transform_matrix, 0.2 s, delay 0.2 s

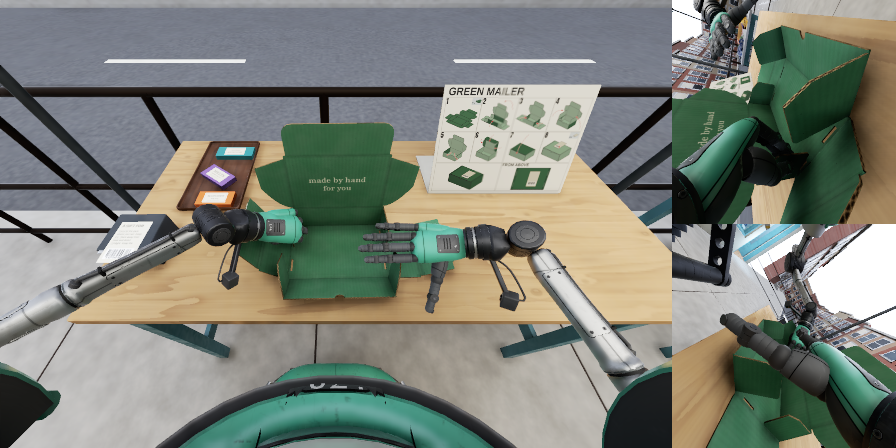R 369 -139 88, 36 44 -82, -19 90 40, 96, tips 119 39 52, 27 146 93, 5 153 102, -18 146 97, -40 124 84. L 454 111 46, 54 1 -84, -2 100 0, 0, tips 15 -39 124, 23 -53 126, 6 -52 125, -10 -43 56, -22 -41 51. Base. Head 0 49. Camera 111 0 553, 60 0 -80, 0 -100 0
right matrix: -0.911 -0.190 0.365 0.369 -0.009 0.896 0.444 -0.139 -0.411 0.401 -0.818 0.088; gripper: 0.096; thumb: 0.119 0.039 0.052; index: 0.027 0.146 0.093; middle: 0.005 0.153 0.102; ring: -0.018 0.146 0.097; little: -0.040 0.124 0.084
left matrix: -0.842 -0.017 0.539 0.454 -0.016 1.000 0.006 0.111 -0.539 -0.004 -0.842 0.046; gripper: 0.000; thumb: 0.015 -0.039 0.124; index: 0.023 -0.053 0.126; middle: 0.006 -0.052 0.125; ring: -0.010 -0.043 0.056; little: -0.022 -0.041 0.051
base: 0.000 0.000 0.000
head: -0.002 0.849

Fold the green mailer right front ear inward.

right matrix: -0.824 -0.291 0.486 0.374 -0.018 0.871 0.491 -0.132 -0.566 0.396 -0.723 0.035; thumb: 0.123 0.025 0.045; index: 0.027 0.147 0.093; middle: 0.005 0.154 0.101; ring: -0.018 0.148 0.093; little: -0.041 0.126 0.081
left matrix: -0.845 -0.019 0.534 0.456 -0.016 1.000 0.010 0.112 -0.535 0.000 -0.845 0.043; thumb: 0.019 -0.054 0.119; index: 0.021 -0.043 0.122; middle: 0.005 -0.046 0.122; little: -0.021 -0.041 0.052
